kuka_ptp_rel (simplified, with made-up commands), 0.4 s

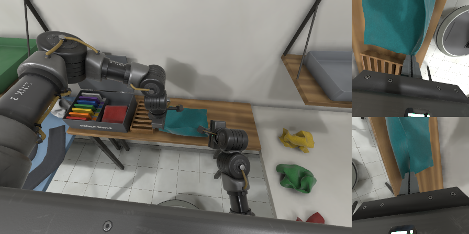R joints -2 -8 -15 120 7 -81 -90, 490 -102 68, 58 25 -78, 80 0 60, 2. L joints 87 14 -112 100 -67 -15 85, 502 111 73, 14 0 -99, -99 0 -14, 2. Torso joints 794. Base. Head 6 54. Camera 122 7 680, 58 6 -81, 10 -99 0

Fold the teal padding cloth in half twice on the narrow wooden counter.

R: PTP_REL {A1 10.38, A2 -1.18, A3 0.85, A4 -5.02, A5 5.59, A6 -14.89, A7 -1.99}
R: GRIP(0.0)
L: PTP_REL {A1 2.56, A2 0.06, A3 -0.39, A4 -1.33, A5 0.85, A6 1.10, A7 -1.38}
L: GRIP(5.1)
